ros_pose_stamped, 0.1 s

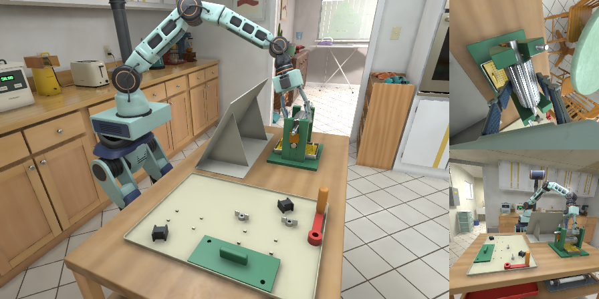R 695 150 145, 38 -19 -90, 92 -1 39, 64. Base. Camera 824 -807 487, -38 81 -44, 91 41 -3
pose: {position: {x: 0.6952, y: 0.1504, z: 0.1450}, orientation: {x: 0.705, y: 0.674, z: 0.074, w: 0.207}}
gripper: {position: 0.0644}
base: {forward: 0.0000, left: 0.0000, turn_left: 0.000}

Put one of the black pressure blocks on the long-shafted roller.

pose: {position: {x: 0.6831, y: 0.1530, z: 0.1730}, orientation: {x: 0.705, y: 0.674, z: 0.074, w: 0.207}}
base: {forward: -0.0001, left: -0.0002, turn_left: 0.000}
